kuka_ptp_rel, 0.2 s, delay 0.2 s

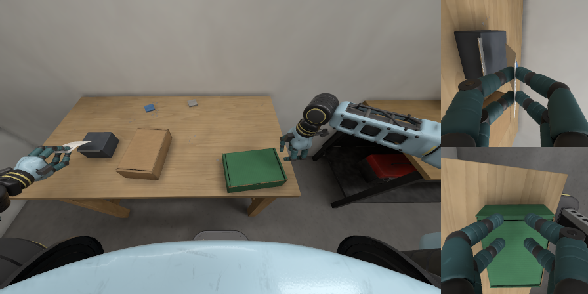R joints 85 66 -98 114 84 -80 -139, 424 -267 1003, -1 0 -100, -99 -13 1, 25, tips 19 -21 131, 19 20 131, -19 20 131, -19 -21 131. L joints 139 137 -136 93 -70 32 -60, 424 605 1020, 93 1 -38, 38 0 93, 0, tips 18 7 130, 19 -5 130, -19 -4 131, -19 7 131. Torso joints 807. Base. Head 0 56. Camera 123 1 1495, 56 0 -83, 0 -100 0

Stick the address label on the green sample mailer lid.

R: GRIP(25.2)
